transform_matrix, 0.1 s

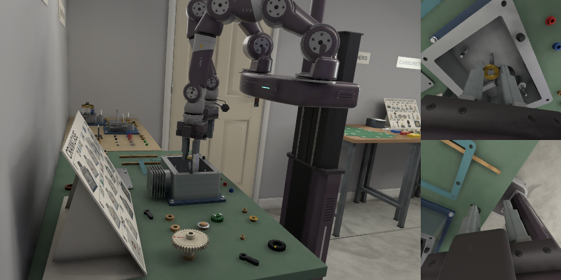R 234 -229 131, -1 0 -100, -77 -64 0, 40. L 369 -10 108, 0 0 -100, -74 67 0, 25. Base. Camera 699 1017 426, -35 -91 -23, -94 34 8
right matrix: 0.637 -0.771 -0.006 0.234 -0.771 -0.637 0.004 -0.229 -0.006 0.002 -1.000 0.131; gripper: 0.040
left matrix: -0.668 -0.744 0.002 0.369 -0.744 0.668 0.000 -0.010 -0.001 -0.002 -1.000 0.108; gripper: 0.025
base: 0.000 0.000 0.000

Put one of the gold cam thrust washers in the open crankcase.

right matrix: 0.637 -0.771 -0.006 0.234 -0.771 -0.637 0.003 -0.230 -0.006 0.003 -1.000 0.131
left matrix: -0.668 -0.744 0.001 0.369 -0.744 0.668 0.000 -0.007 -0.001 -0.001 -1.000 0.098; gripper: 0.019
